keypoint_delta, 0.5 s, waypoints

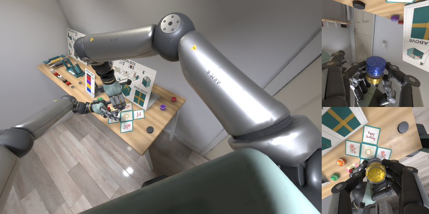R -236 455 404, 0 100 0, 46 0 -89, 43, tips 0 -30 145, 23 23 146, 0 31 147, -23 22 145. L -242 489 403, 100 -3 5, -5 1 100, 40, tips 0 31 144, 23 -78 145, 0 -27 146, -23 -78 145. Base. Camera 656, 0 78 63, 100 0 0

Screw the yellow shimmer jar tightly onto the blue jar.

R499500499556501482443500515t500513497i500498500m500489498r500499500 L499500500501499486500500515t500467486i500500500m500550472r500499500 B500500500
